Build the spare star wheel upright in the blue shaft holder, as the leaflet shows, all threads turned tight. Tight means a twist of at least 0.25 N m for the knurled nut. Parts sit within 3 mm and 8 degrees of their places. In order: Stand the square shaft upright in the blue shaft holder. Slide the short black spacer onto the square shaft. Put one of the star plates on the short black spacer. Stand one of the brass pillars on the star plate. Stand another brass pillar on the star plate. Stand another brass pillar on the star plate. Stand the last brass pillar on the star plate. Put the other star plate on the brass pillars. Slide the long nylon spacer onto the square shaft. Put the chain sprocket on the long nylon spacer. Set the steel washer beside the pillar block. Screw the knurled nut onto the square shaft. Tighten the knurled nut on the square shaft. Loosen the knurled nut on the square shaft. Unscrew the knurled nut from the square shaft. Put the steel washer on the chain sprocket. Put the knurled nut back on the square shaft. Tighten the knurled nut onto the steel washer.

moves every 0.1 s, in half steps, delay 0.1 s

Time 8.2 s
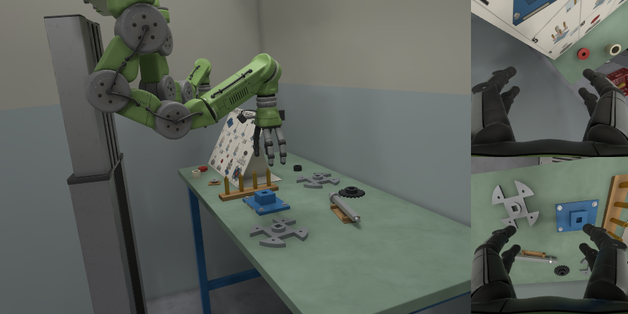C515 R521576527499600499467500594101t518441647i518558647m482558647r482442647e456536498 L460571701500600500462500407101t518559647i518442647m482442647r482558647e440528629

R550540500502456498500t500506500i500488500m500488500r500512500 Lt500495500i500511500m500511500r500489500
R552536500500456496500t500507500i500489500m500489500r500511500 Lt500493500i500511500m500511500r500489500
R550532500500456496500t500508500i500489500m500489500r500511500 Lt500492500i500511500m500511500r500489500
R550528498500454498500t500508500i500488500m500488500r500512500 Lt500491500i500511500m500511500r500489500
R553522494500454498500t500509500i500488500m500488500r500512500 L498498498t500491500i500505500m500505500r500495500
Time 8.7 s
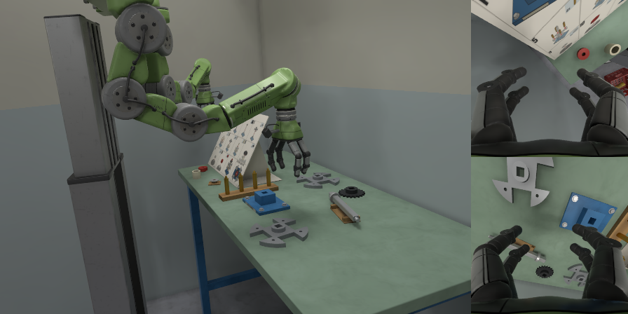C515 R536586528499600499432500573074t518451647i518541647m482541647r482459647e467538501 L460571701500600500462500407074t518549647i518459647m482459647r482541647e440528629

R555512492502456498500t500509500i500489500m500489500r500511500 Lt500491500i500505500m500505500r500495500
R555504490502456498500t500509500i500495500m500495500r500505500 Lt500492500
R555496488500454496500t500512500i500496500m500496500r500504500 Lt500496500
R555494486500454496500t500501500 Lt500499500
R557494487500456498500t500507499i500486497m500486497r500514497 Lt500496499i500507499m500507499r500493499
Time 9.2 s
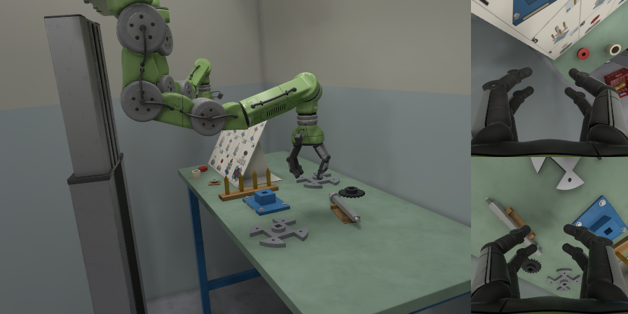C515 R551588526500600499408500538047t518467647i518530647m482530647r482470647e479535503 L460571701500600500462500407057t518538647i518465647m482465647r482535647e440528629

R559496487500456498500t500503500i500499500m500499500r500501500 Lt500497500i500500499m500500499r500500499
R561502489500458498500t500505500 Lt500498500i500499500m500499500r500501500
R561508489500460498500t500503500
R553512492502468498500
R541514495502476498500
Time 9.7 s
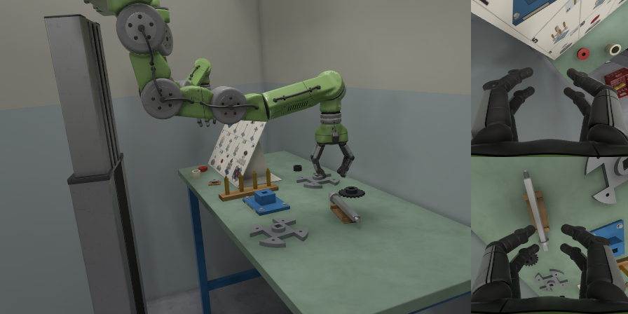C515 R568589524499600500400499499040t518471646i518527647m482527647r482473647e494528505 L460571701500600500462500407053t518535647i518466647m482466647r482534647e440528629

R522520496500486498500
R508526497500494498500
R500522498500498498500
R498516496
R498508498
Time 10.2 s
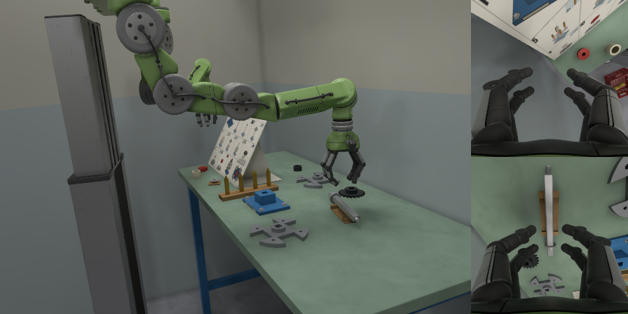C515 R573595523499600500401499490040t518472646i518528647m482528647r482472647e498528505 L460571701500600500462500407053t518535647i518465647m482465647r482535647e440528629

hold
hold
hold
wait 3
R496498496 L498498496
hold
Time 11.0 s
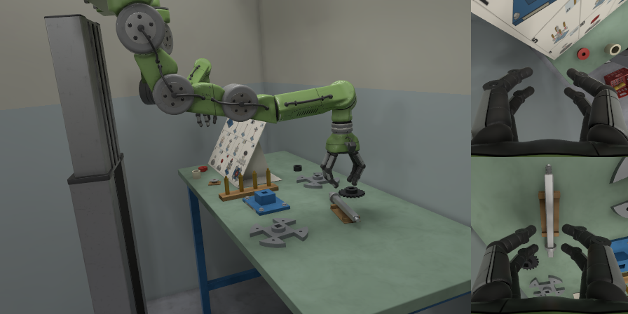C515 R573596523500600500400500490040t518472646i518528647m482528647r482472647e497529505 L460571701500600500462500407053t518535647i518465647m482465647r482535647e440529629

hold
hold
R498526498
R496552498
R496566498
R498566498t500502500i500497500m500497500r500503500
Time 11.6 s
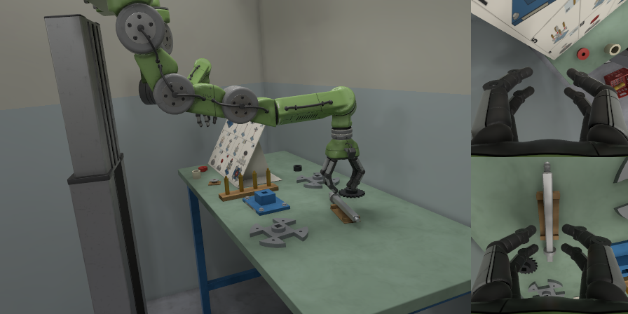C515 R572604523500600500401500490040t518472646i518528647m482528647r482472647e498532505 L460571701500600500462500407053t518535647i518465647m482465647r482535647e440529629

R498558498t500504500i500494500m500494500r500506500
R498542498t500504500
R498522498t500504500i500494500m500494500r500506500
Rt500504500i500494500m500494500r500506500
Rt500504500i500494500m500494500r500506500
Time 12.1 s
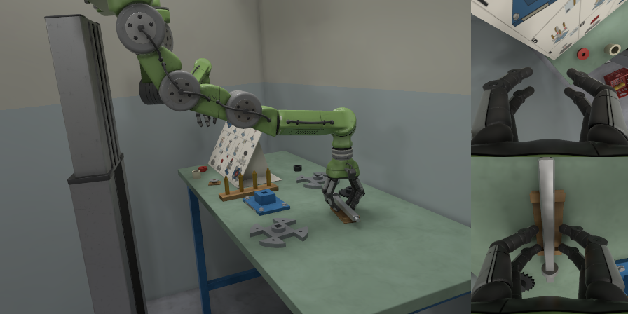C515 R572615523499600500401499490028t518477646i518521647m482521647r482479647e499534506 L460571701500600500462500407053t518535647i518465647m482465647r482535647e440529629

Rt500504500i500494500m500494500r500506500
Rt500504501i500494500m500494500r500506500
Rt500504501i500494500m500494500r500506500
Rt500505500i500499499m500499499r500501499
Rt500506499
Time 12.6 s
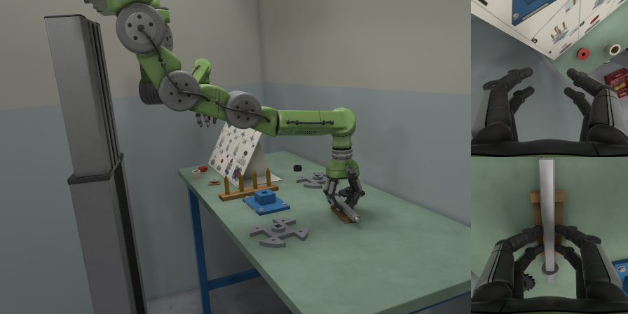C515 R572615523500600500400500490016t518483647i518515647m482515647r482484648e499534506 L460571701500600500462500407053t518535647i518465647m482465647r482535647e440529629

Rt500506497i500489496m500489496r500511496
Rt500515493i500474489m500474489r500526489
Rt500524487i500463479m500463479r500537479
Rt500526486i500461476m500461476r500539476
hold
Rt500526486
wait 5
R498470498
R494444498498498498500
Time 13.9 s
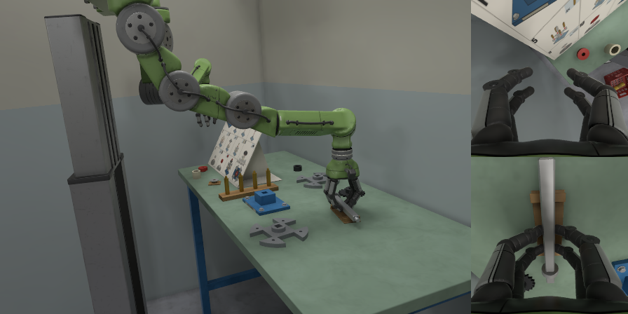C515 R572615523500600500400500490011t518486646i518513646m482513646r482486647e499534506 L460571701500600500462500407053t518535647i518465647m482465647r482535647e440529629

R486426505489492493500 L496496498
R473420512475482486500
R460424521460470475500
R448436526451460466500
R446450526449454460500
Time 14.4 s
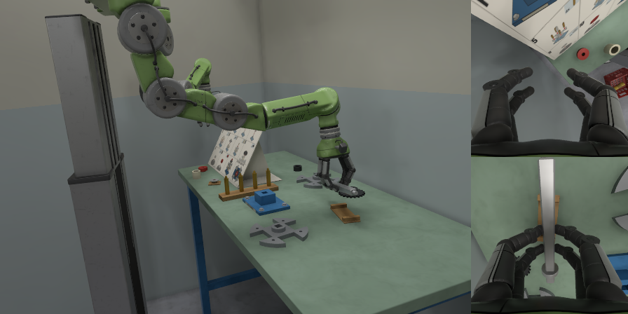C515 R568599525513598483403508476011t518486646i518513646m482513646r482486647e487535508 L460571700500600500462500407053t518535647i518465647m482465647r482535647e440528629

R450456524449450456500
R448464522454448454500
R444466521460446455500
R434468525464444453500
R423468530468442453500
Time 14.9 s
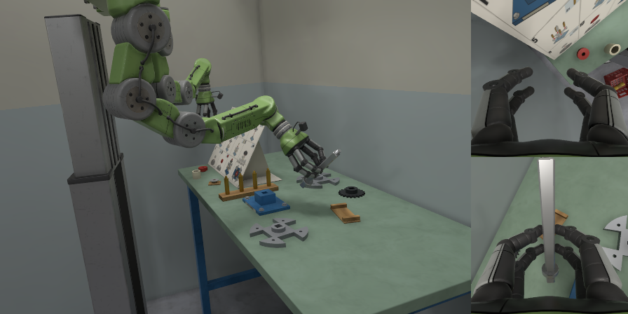C515 R553586532568564464439523424011t518486646i518513646m482513646r482486647e450547500 L460571701500600500462500407053t518535647i518465647m482465647r482535647e440528629

R413474535470440453500
R407478536474440452500
R400482540476438452500
R396484542478436456500
R400490540481440460500
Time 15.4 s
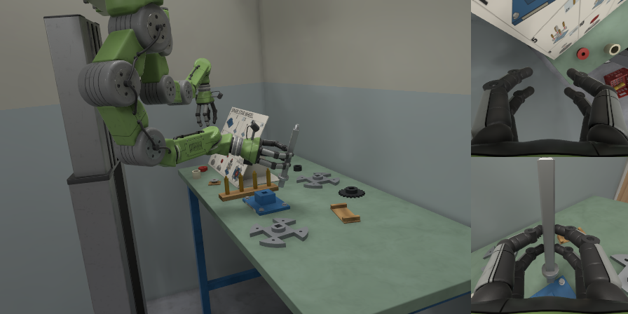C515 R529578544598520503501513401011t518486646i518513646m482513646r482486647e434548471 L460571701500600500462500407053t518535647i518465647m482465647r482535647e440528629

R417498533487450465500
R448512520492468477500
R477524508497484490500
R494518502
hold
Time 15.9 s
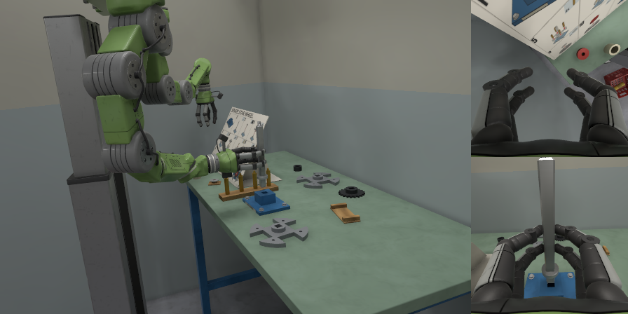C515 R513580551594500534534500406011t518486646i518513646m482513646r482486647e434548463 L460571700500600500462500407053t518535647i518465647m482465647r482535647e440528629

R498498498
hold
hold
hold
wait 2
R500500496
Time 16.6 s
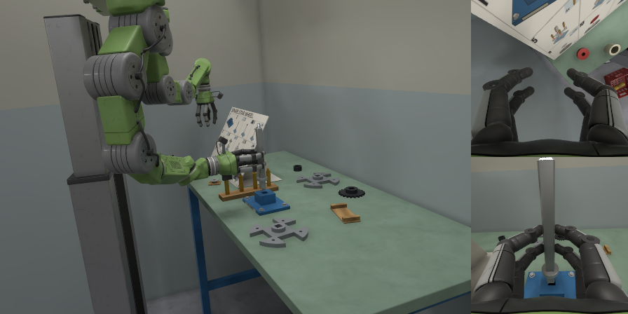C515 R513581552594500534534500406011t518486646i518513646m482513646r482486647e434548463 L460571701500600500462500407053t518535647i518465647m482465647r482535647e440528629

R502504496
R504508496
R502508496
R502506496
R502506498
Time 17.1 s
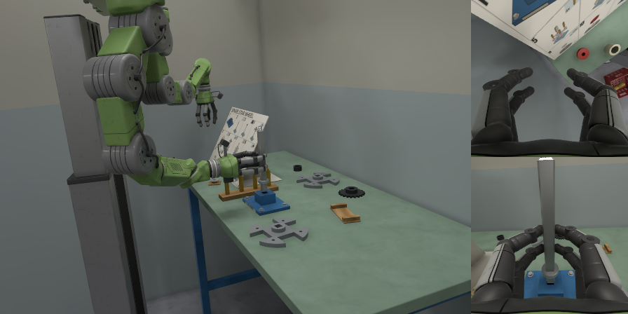C515 R514583551594500534534500406011t518486646i518513646m482513646r482486647e433549464 L460571701500600500462500407053t518535647i518465647m482465647r482535647e440528629

R500506498
R498508498
R498508498
R498508498
R498508496
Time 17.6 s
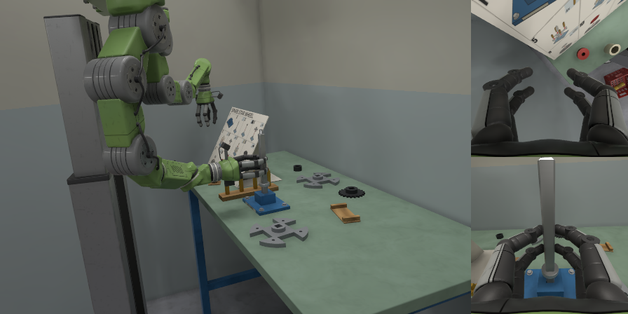C515 R515586551594500534534500406011t518486646i518513646m482513646r482486647e434550465 L460571701500600500462500407053t518535647i518465647m482465647r482535647e440528629

R498508496
R498508498
R498508498
R498508498498500500500
R498508498
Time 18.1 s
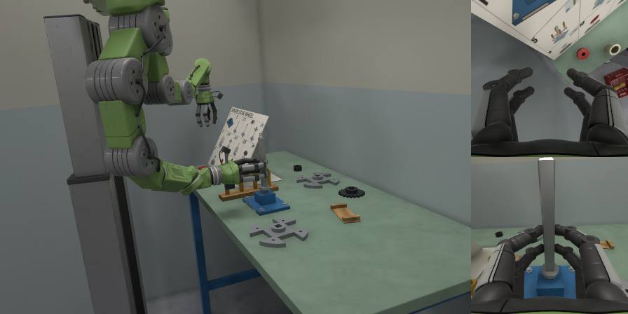C515 R515589551594500534534500406011t518486646i518513646m482513646r482486647e434551466 L460571701500600500462500407053t518535647i518465647m482465647r482535647e440528629

R498508496
R498508496
R498508498
R498508498
hold
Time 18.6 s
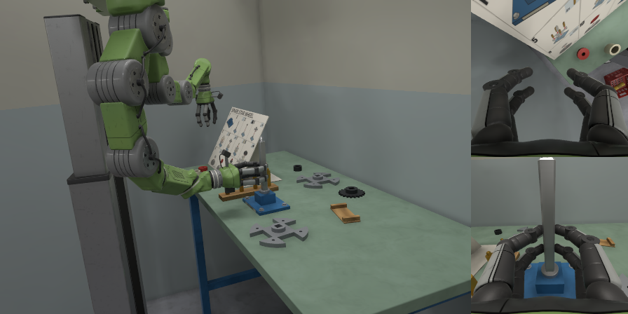C515 R514592551594500534534500406011t518486646i518513646m482513646r482486647e434552467 L460571701500600500462500407053t518535647i518465647m482465647r482535647e440528629

hold
R496498496500500500500t500520490i500470484m500471484r500530484 L504480502502516502500t500499500i500502500m500502500r500498500
R496496496t500507497i500489496m500489496r500511496e500500498 L513458507502534506500i500501500m500501500r500499500e513468511
R496496498t500499500i500501500m500501500r500499500e500502498 L534438507503554510500e523446512
R492496497t500499500 L550428504505568514500
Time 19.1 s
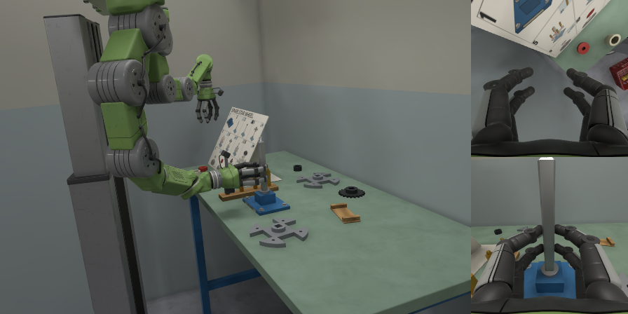C515 R514592551594500534534500406013t518485646i518513647m482513647r482484647e435552467 L463565702497600501447499415052t518534647i518466647m482466647r482534647e441525630

R475496490t500499500i500501500m500501500r500499500 L563428495505576518500
R455498480t500498500i500501500m500501500r500499500 L573434486505580518500
R446498473502504500500t500495499i500506499m500506499r500495499 L578444476505580518500
R447500466506510502500t500490500i500512500m500511500r500490500 L581454469502580520500
R470498445513528511500t500492500m500510500r500491500 L583464465502580522500
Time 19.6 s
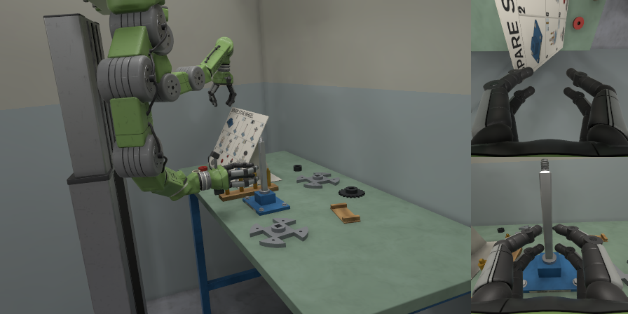C515 R504591547595500532532501405022t518480646i518518646m482518647r482481647e439550462 L481548699484598512404488473052t518534647i518466647m482466647r482534647e453516631

R498494424521548518500r500494500 L582474461502578524500
R512492409526562520500 L580482456504578524500
R516492399530570523500 L578488454504578526500
R519492397532574521500 L576494452502578528500
R520492399535574519500 L574500450502578528500
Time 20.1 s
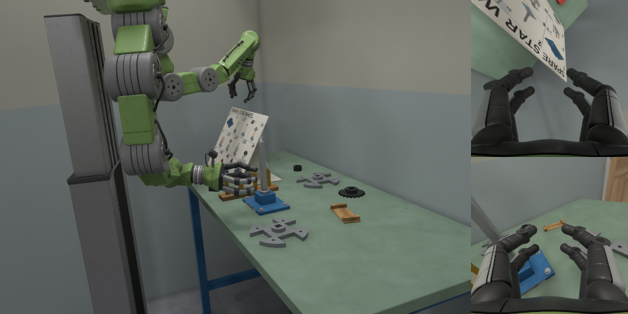C515 R506590520596518480475527407038t518473646i518527647m482527647r482473647e441549462 L506543688476592532422462550052t518534647i518466647m482466647r482534647e468518623

R522492401537574515500 L573508446504576530500
R524490404537572513500 L573512446506576531500
R524490406537572511500 L571518444505576533500
R524490410538572507500e465492559 L569524443505574535500
R523490412540574505500 L567530441507574539500
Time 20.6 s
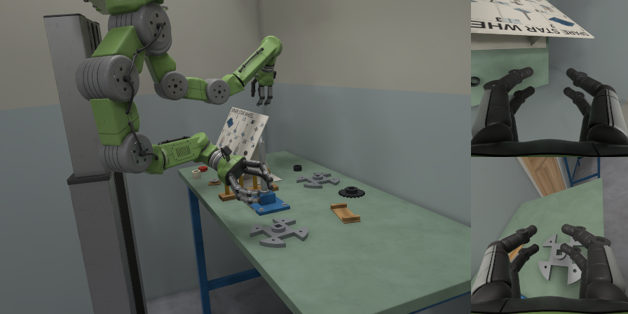C515 R512589493562545436423546457038t518473646i518527647m482527647r482473647e428548472 L527547674479583552488445583052t518534647i518466647m482466647r482534647e478532612

R523490412540572503500 L565536441509572539500
R523490414538572499500 L561544441511572539500
R523490414540572497500 L559550441513572541500
R523492416541572495500 L555560442512572543500
R521490415539570493500 L551568444514570543500
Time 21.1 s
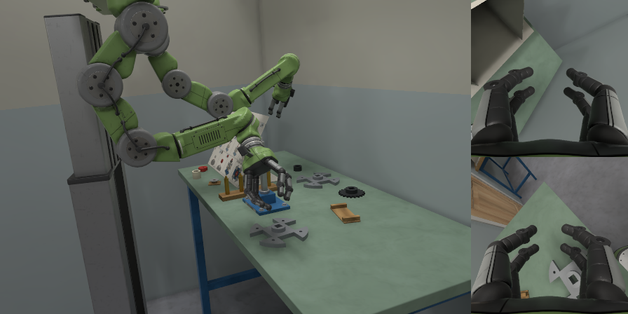C515 R517588470515572432418548532038t518473646i518527647m482527647r482473647e434549489 L545559658491570570561448559052t518534647i518466647m482466647r482534647e479542600

R521490413539570491500 L544580447516568544500
R521492411539570489500 L538590453518568544500
R520490405539570485500 L529600460522568546500
R520490403538570483500 L521606470524566546500
R520490397536568481500 L510608479525560542500
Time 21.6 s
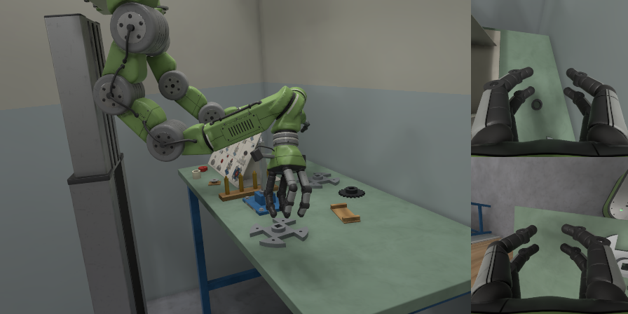C515 R522587449490591460459533585038t518473646i518527647m482527647r482473647e452548491 L555581648509557581597476506052t518534647i518466647m482466647r482534647e473549593

R521490393536566479500 L503600488521552536500
R519492393534562477500 L496582496514534523500
R518492399528558476500 L494556500505514508500
R513492419520544480500 L496530502500504502500
R508492447513528485500
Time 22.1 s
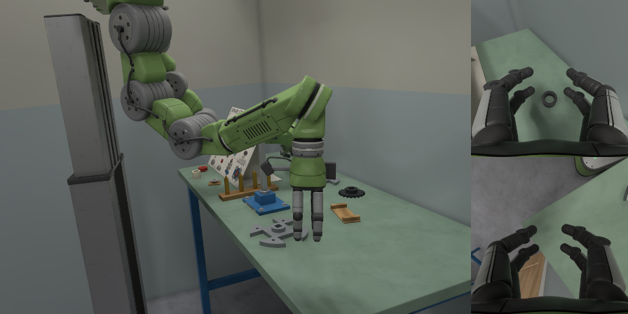C515 R529585420497600497522503598038t518473646i518527647m482527647r482473647e472543469 L557602645524550583596500473052t518534647i518466647m482466647r482534647e467554591

R502494476
R498496496500504498500
hold
hold
hold
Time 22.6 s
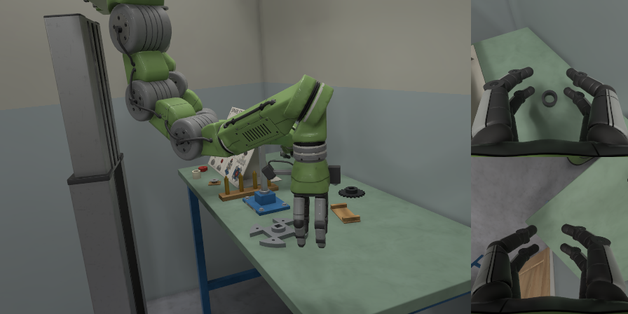C515 R529585417500600500528500596038t518473646i518527647m482527647r482473647e473542466 L557603645524550583596500473052t518534647i518466647m482466647r482534647e467554591

hold
hold
hold
R498500504 L498500506
R498500506
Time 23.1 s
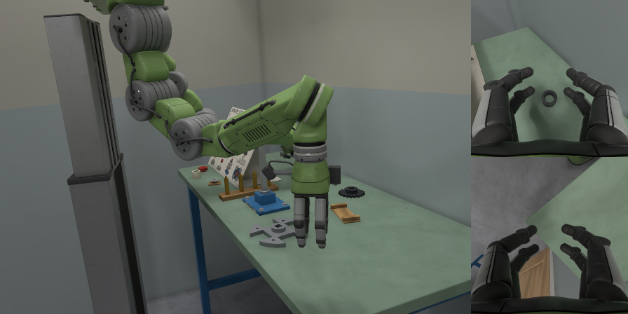C515 R529585417500600500528500596038t518473646i518527647m482527647r482473647e473542466 L557603645524550583596500473052t518534647i518466647m482466647r482534647e467554591

hold
hold
hold
L500516502
L500534504
L500544504
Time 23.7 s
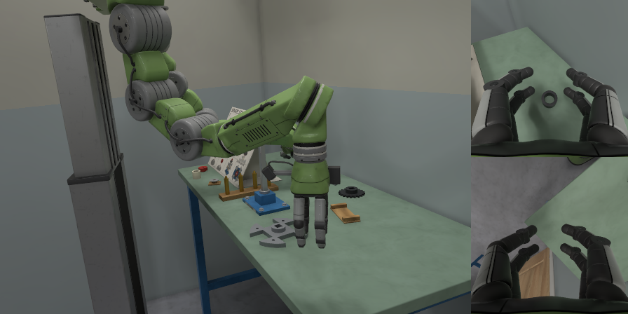C515 R529585417500600500528500596038t518473646i518527647m482527647r482473647e473542466 L557605646524550583596500473052t518534647i518466647m482466647r482534647e468553591

L500544502t500497500i500503500m500503500r500497500
L498536502t500491500i500509500m500509500r500491500
L496526500t500488500i500512500m500512500r500488500
L496512500t500494500i500505500m500505500r500495500
L498502502t500492498i500512497m500512497r500488497
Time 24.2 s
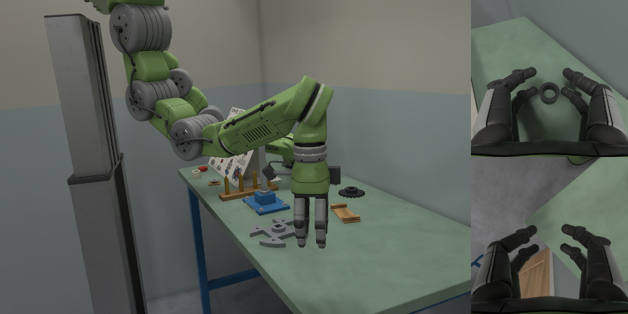C515 R529585418500600500528500596038t518473646i518527647m482527647r482473647e473542466 L557615646523550583596500473036t518526647i518473647m482473647r482527647e472552591

Lt500484494i500523491m500524491r500476491
Lt500476489i500534483m500536483r500464483
Lt500481491i500527486m500536482r500464482
Lt500494497i500510496m500531486r500469486
Lt500500501i500500501m500523491r500477491
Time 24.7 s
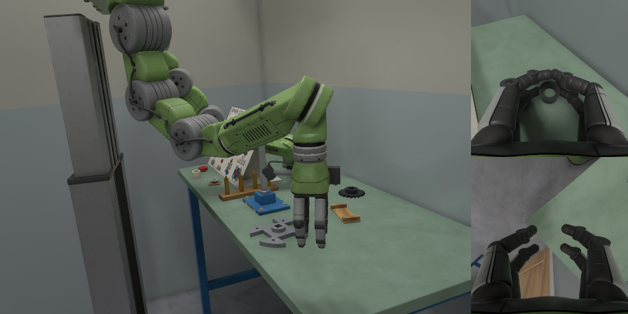C515 R529585418500600500528500596038t518473646i518527647m482527647r482473647e473542466 L557615646524550583596500473000t518508641i518498638m482478646r482522646e472551591

Lt500512506i500482509m500503501r500497501
Li500483508m500504501
Lr500495500
Lm500507499
Li500498500r500493499
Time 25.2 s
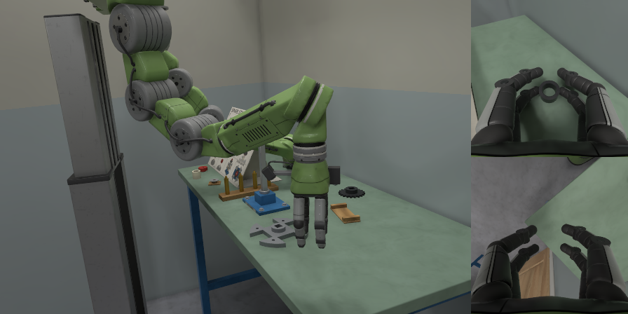C515 R529585417500600500528500596038t518473646i518527647m482527647r482473647e473542466 L557615646524550583596500473024t518520647i518480647m482477648r482524648e472551591

Lt500499500m500508498r500492499
Lm500509498r500491499
L496486502r500491498
L496462502i500501500m500510497r500490497
L493444489m500511497r500489497
L485440469500502500500t500501500m500512496r500489496
L477436442502506500500r500488496
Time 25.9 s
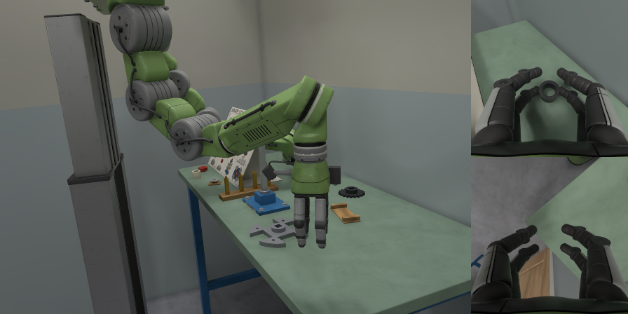C515 R529585418500600500528500596038t518473646i518527647m482527647r482473647e473542466 L556607644524551583596500472022t518519647i518481647m482477648r482523648e465554590

L471428419502510498500m500513496
L466424407500510500500m500513496r500487496
L464424403500512500500m500514495r500486495
L464424401500514500500m500515495
L460424402502514500500r500485495
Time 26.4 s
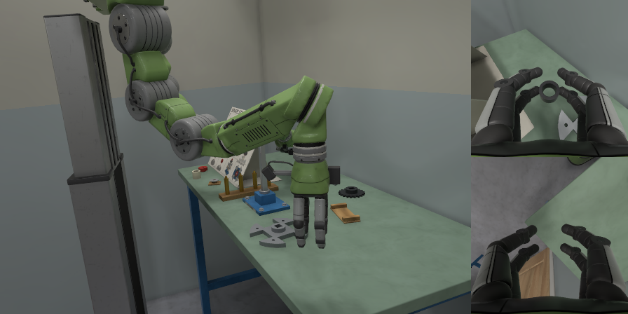C515 R529585417500600500528500596038t518473646i518527647m482527647r482473647e473542466 L548587620533550580592499462023t518520647i518481647m482477647r482523647e450558585

L458426402502514500500m500516495r500485495
L456428402500514500500m500517494r500484495
L454430400500514500500r500483494
L452434400500514500500m500518494
L448438397500514500500r500482494
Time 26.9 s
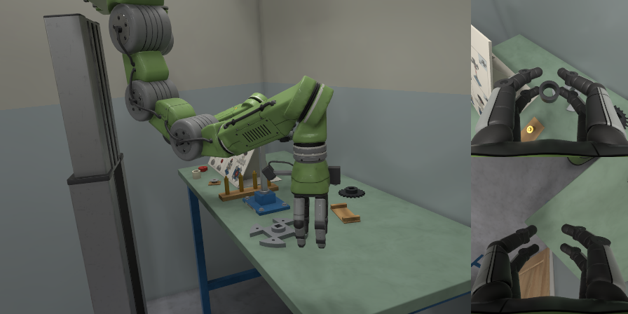C515 R529585417500600500528500596038t518473646i518527647m482527647r482473647e473542466 L537567592545550574586499449023t518520647i518481647m482477647r482523647e443557581

L444442397500512502500m500519493
L442446397500512502500r500481493
L440450397500512500500m500520493e505492462
L447460411500508500500r500480493e505492462
L463476441500504500500m500521492e504492470
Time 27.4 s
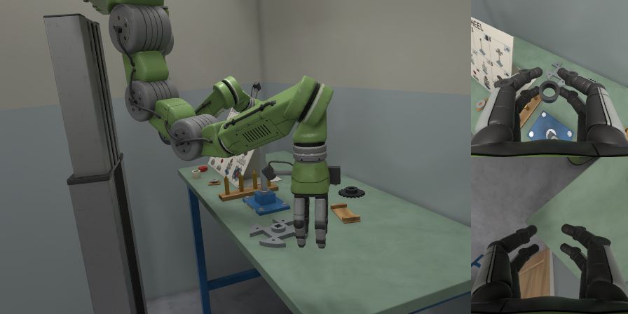C515 R529585417500600500528500596038t518473646i518527647m482527647r482473647e473543466 L523554567553550568579500439023t518520647i518481647m482477647r482523647e442555575

L475486462500502500500r500479492
L479490466500502500500m500522492e499486482
L480496470m500522491r500478492
L486510481m500523491
L491520493500502500500r500477491
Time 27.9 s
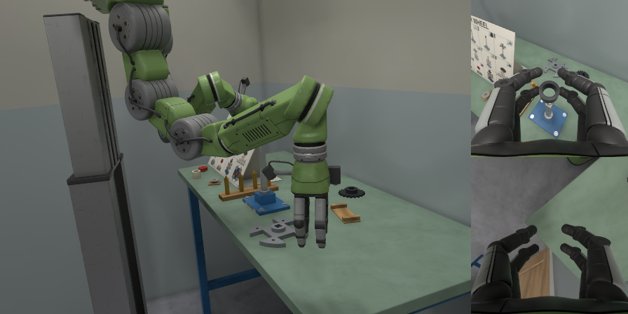C515 R529585418500600500527500596038t518473646i518527647m482527647r482473647e473542466 L516550553555550567577500436023t518520647i518481647m482478647r482523647e442551570

L494514498m500524491
Lr500476491
Lm500525490
Lr500475490
Lm500526490r500474490
hold
Lm500527489r500473489e500482502
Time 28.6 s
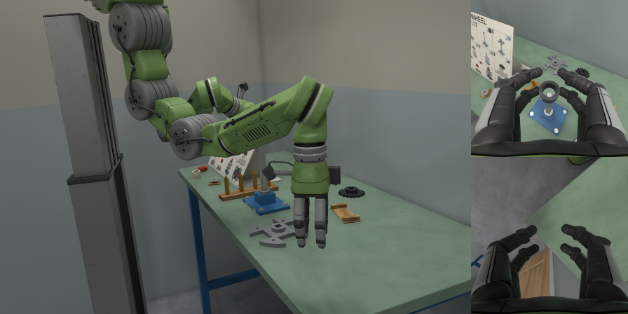C515 R529585417500600500528500596038t518473646i518527647m482527647r482473647e473542466 L515553552556549566576500435023t518520647i518481647m482478647r482522647e441552571

Le500482502
L498498504m500528489
Lr500472489
Lm500529488r500472488
Lr500471488
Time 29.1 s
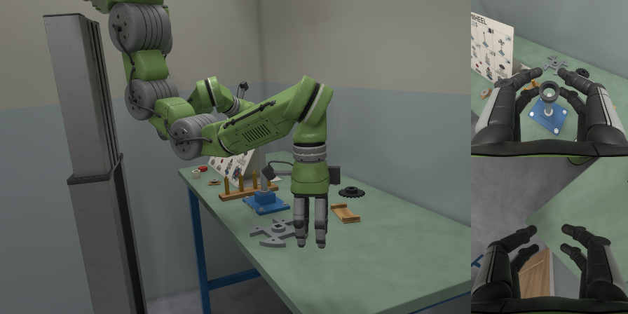C515 R529585418500600500528500596038t518473646i518527647m482527647r482473647e473542466 L515553553556549566576500436023t518520647i518481647m482478647r482522647e441551571

L498502502498500502500e504510494
L500512504496500504500m500530487r500470487e504512496
L502520506494500503500e502508504
L502526506m500531487r500469487e497502508
L498530504
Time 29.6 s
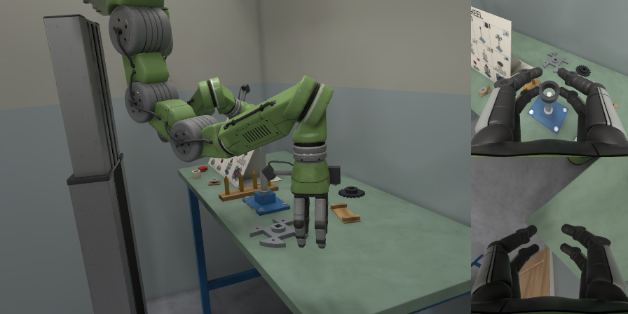C515 R529585417500600500528500596038t518473646i518527647m482527647r482473647e473543466 L516556553555553565577500436023t518520647i518481647m482478647r482522647e441552571

L496532502m500532486r500468486
L498538502
L498552502
L498566502m500533486r500467486
L498580502m500533485r500467485
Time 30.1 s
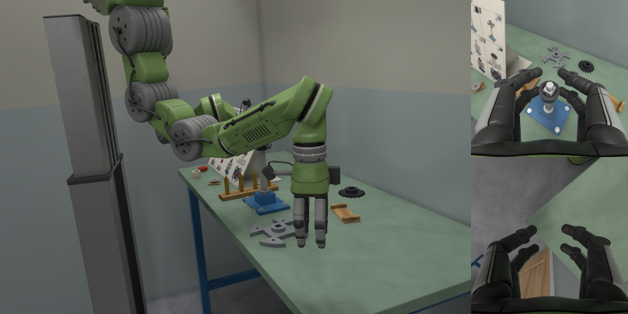C515 R529585417500600500528500596038t518473646i518527647m482527647r482473647e473543466 L516568553555553565577500436023t518520647i518481647m482478647r482522647e440554574

L498588502m500534485r500466485
L498590502
L498586502m500534484r500466484
L498576502m500535484r500465484
L498564502
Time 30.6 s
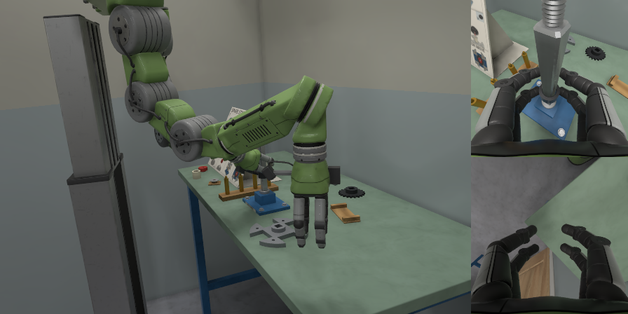C515 R529585417500600500528500596038t518473646i518527647m482527647r482473647e473543466 L516594553555552565577500436023t518520647i518481647m482478647r482522647e438558576

L498546502
L498528502m500536483r500464483
L498514502
Lm500537483r500463483
Lm500537482r500463482
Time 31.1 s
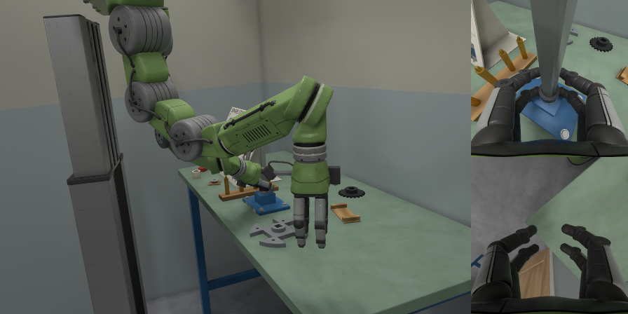C515 R529585417500600500528500596038t518473646i518527647m482527647r482473647e473543466 L516601553555553565577500436023t518520647i518481647m482478647r482522647e438558576

hold
L498500502t500504500i500495500m500533484r500466484
L496498502t500509500i500490500m500528486r500472486
L494496500t500512500i500487500m500523488r500477488
L494496500i500490500m500521489r500479488
Lm500518490r500481489
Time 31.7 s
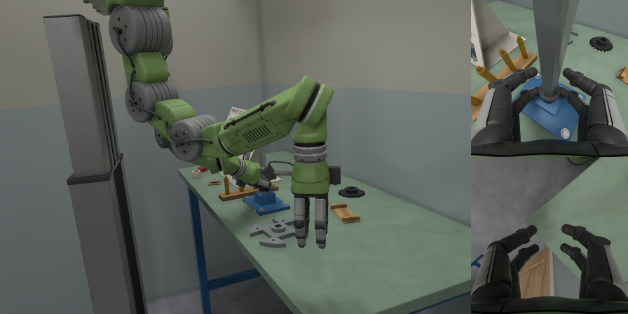C515 R529585418500600500528500596038t518473646i518527647m482527647r482473647e473543466 L516601553555553565577500436046t518531647i518469647m482478645r482523646e438558576

Lm500516491r500482491
L492492495m500514493r500484493
L483484485m500513494r500485494
L474476472m500510496r500487495
L465470463m500508497r500488496
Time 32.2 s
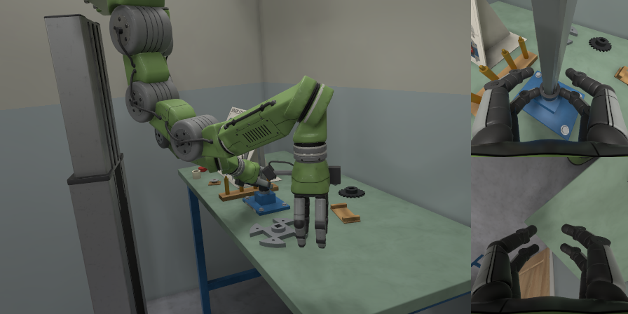C515 R529585417500600500528500596038t518473646i518527647m482527647r482473647e473543466 L513599550555553565576500435049t518533647i518467647m482484641r482517642e438558575

L465468463m500496502r500501501
L472474470m500484506r500516506
L482482480m500483506r500519506
L491490493m500487504r500515504
Lm500493501
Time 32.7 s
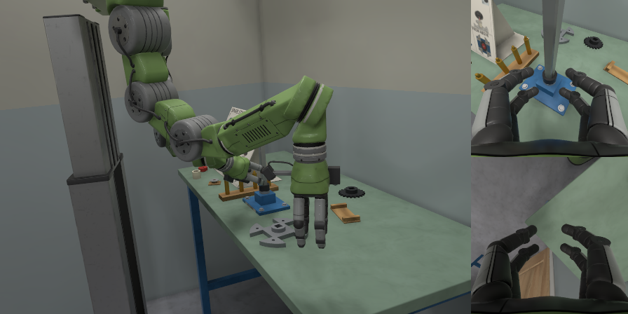C515 R529585417500600500528500596038t518473646i518527647m482527647r482473647e473543466 L507593543555553565576500435049t518533647i518467647m482470647r482530646e438556572

hold
hold
Lt500501500i500499500m500499500r500502500
Lt500509502i500492502m500492502r500509502
Lt500521503i500478503m500478503r500522503
Lt500532501i500470501m500470501r500530501
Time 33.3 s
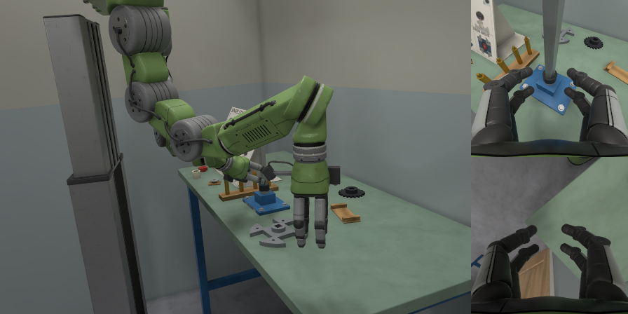C515 R529585417500600500528500596038t518473646i518527647m482527647r482473647e473543466 L507593543555553565576500436068t518542649i518458649m482458649r482542649e438556572

Lt500531498i500469498m500469498r500531498
Lt500519497i500478497m500478497r500521497
Lt500509498
Lt500504499m500496499r500504499
Lt500502499
